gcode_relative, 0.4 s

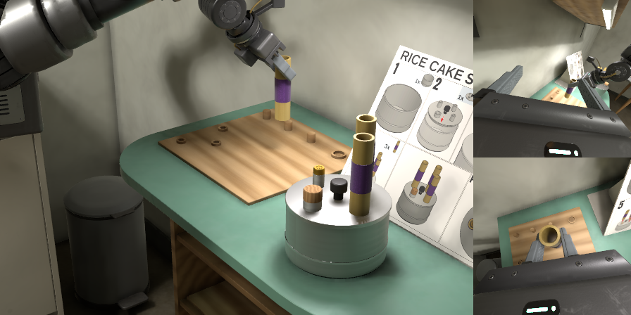R 619 -68 193, 65 14 -74, 22 -98 0, 31. L 539 192 361, 75 -66 -7, -66 -75 -3, 110. Camera 54 -1461 734, 28 85 -44, 95 -32 -1

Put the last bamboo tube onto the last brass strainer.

T1 G91 G1 X-18.2 Y-92.4 Z16.4 A0.0 B0.2 C-5.6 S0.5
T2 G91 G1 X0.1 Y-0.1 Z0.0
